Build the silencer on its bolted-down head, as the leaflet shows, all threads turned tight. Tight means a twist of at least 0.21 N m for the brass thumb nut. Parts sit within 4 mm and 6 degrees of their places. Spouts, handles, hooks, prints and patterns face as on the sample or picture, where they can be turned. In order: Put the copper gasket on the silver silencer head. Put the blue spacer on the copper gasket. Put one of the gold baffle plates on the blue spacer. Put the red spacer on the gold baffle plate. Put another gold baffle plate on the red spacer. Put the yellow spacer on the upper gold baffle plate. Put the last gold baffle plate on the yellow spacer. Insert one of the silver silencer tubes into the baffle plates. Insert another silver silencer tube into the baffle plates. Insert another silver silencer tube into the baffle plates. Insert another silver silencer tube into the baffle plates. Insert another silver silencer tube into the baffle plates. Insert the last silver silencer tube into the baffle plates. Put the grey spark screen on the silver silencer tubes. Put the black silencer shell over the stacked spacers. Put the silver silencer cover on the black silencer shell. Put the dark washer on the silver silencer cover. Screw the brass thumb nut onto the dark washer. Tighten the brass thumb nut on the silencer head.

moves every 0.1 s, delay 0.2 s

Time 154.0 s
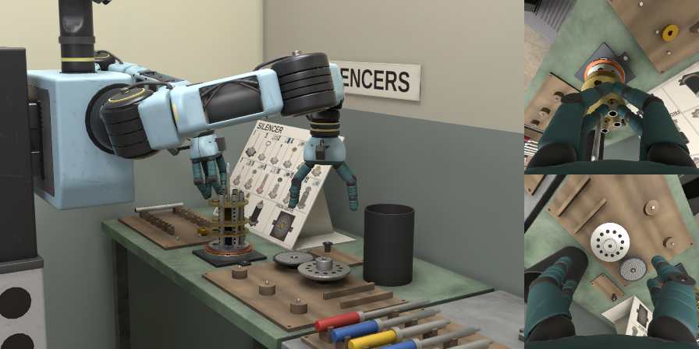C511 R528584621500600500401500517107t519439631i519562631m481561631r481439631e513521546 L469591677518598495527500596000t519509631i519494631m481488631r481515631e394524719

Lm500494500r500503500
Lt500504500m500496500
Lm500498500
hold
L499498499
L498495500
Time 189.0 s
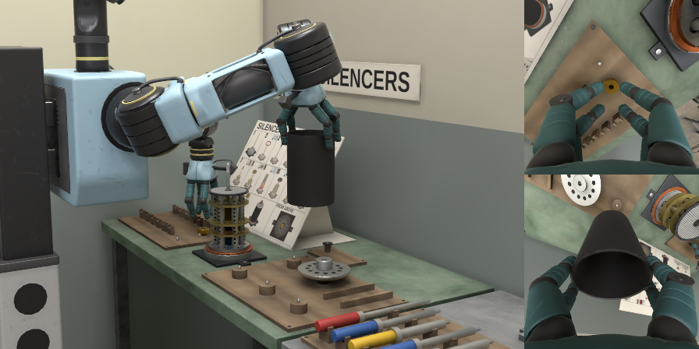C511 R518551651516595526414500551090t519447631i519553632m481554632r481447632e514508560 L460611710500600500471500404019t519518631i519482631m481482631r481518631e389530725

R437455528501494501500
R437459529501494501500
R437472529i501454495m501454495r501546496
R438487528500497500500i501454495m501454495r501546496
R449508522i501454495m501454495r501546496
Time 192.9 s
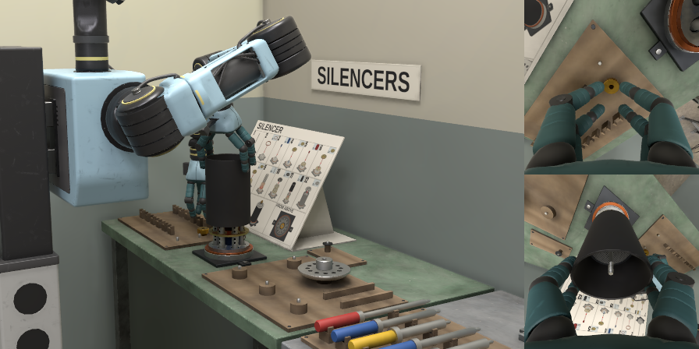C511 R477579670512596526409500542090t519447631i519553632m481554632r481447632e505509588 L460611710500600500471500404019t519518631i519482631m481482631r481518631e389530725

R499520497i503454495m503454495r503545496
R499510498i503454495m503454495r503545496
Ri503454495m503454495r503545496
Ri503454495m503454495r503545496
Ri503454495m503454495r503545496
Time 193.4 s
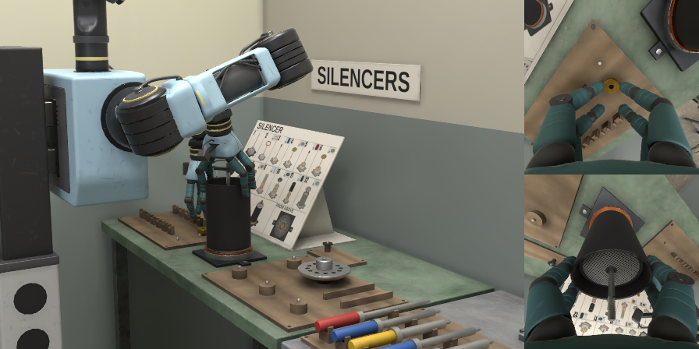C511 R477586670512596527409500542090t519447631i519553632m481554632r481447632e505512590 L460611710500600500471500404019t519518631i519482631m481482631r481518631e389530725

Ri503454495m503454495r503545496
Ri503454495m503454495r503545496
Ri503454495m503454495r503545496
R500499499t499523501i502465499m502465499r502535499
Rt499508501i501488501m501488501r501512501
Rt500499500i500501500m500501500r500499500
Rt500497500i500503500m500503500r500497500
Rt500495501i500504501m500504501r500495501
R499499498t500488500i500510500m500509500r500490500
Rr500490499
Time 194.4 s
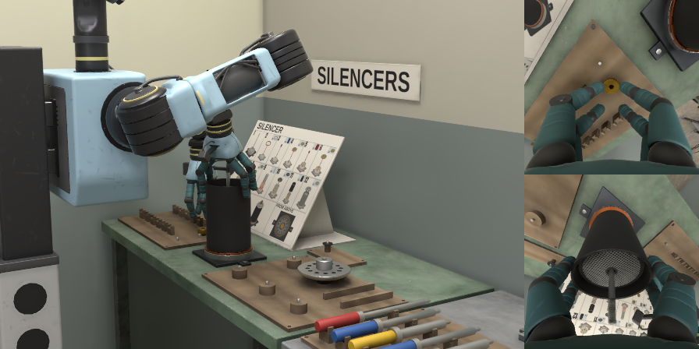C511 R477586670512596527409500542096t519444631i519557632m481558632r481444632e505513590 L460611710500600500471500404019t519518631i519482631m481482631r481518631e389530725

Rt500494499i500506499r500494499
R500499499
R500496498
R500491498
R501479496
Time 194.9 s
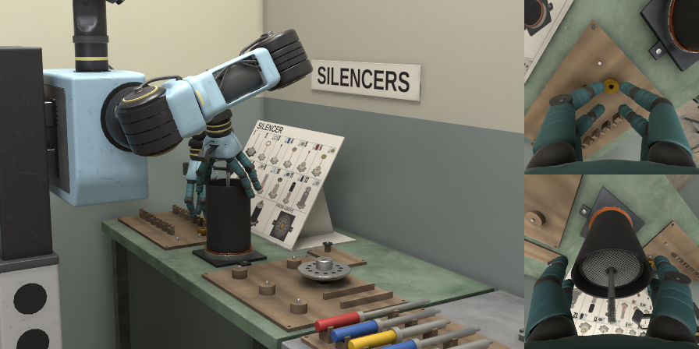C511 R477586670512596527409500542112t519434631i519565632m481566631r481434631e505512590 L460611710500600500471500404019t519518631i519482631m481482631r481518631e389530725

R505467493499500500500
R514456484497500501500
R524451475496500502500
R534452465495500503500
R540459459494500503500
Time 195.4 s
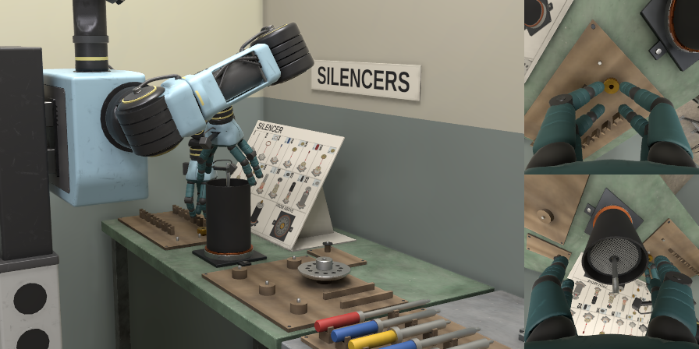C511 R480575667512596525409500542112t519434631i519565631m481566631r481434631e507508583 L460611710500600500471500404019t519518631i519482631m481482631r481518631e389530725

R543477456493500503500
R544498455493500503500
R544521454493500503500e514512460
R545536454493500503500e514519462
R545544454492500503500e513523464
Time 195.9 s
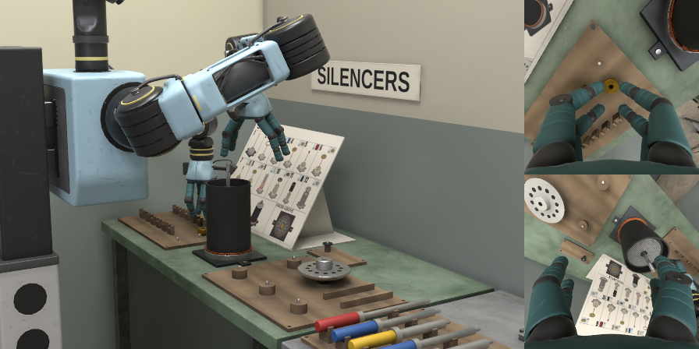C511 R496564651508598518409499542112t519434631i519565631m481566631r481434631e513508565 L460611710500600500471500404019t519518631i519482631m481482631r481518631e389530725

R544547454492500503500e511525467
R544548454492500503500
R543548454493500502500
R542548456493500502500
R539547459494500502500
